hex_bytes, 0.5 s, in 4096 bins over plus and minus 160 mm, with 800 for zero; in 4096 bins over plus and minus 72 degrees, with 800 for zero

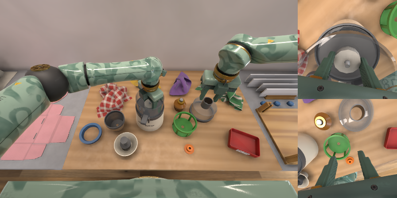R 240 423 309, -1 100 0, 99 1 -17, 44. L 5 506 336, 0 100 0, 60 0 -80, 50. Base. Head 0 54. Camera 662, 0 81 58, 100 0 0

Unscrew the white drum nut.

8008008008008008009A48038087FD7F87FD177A1B800800800800800
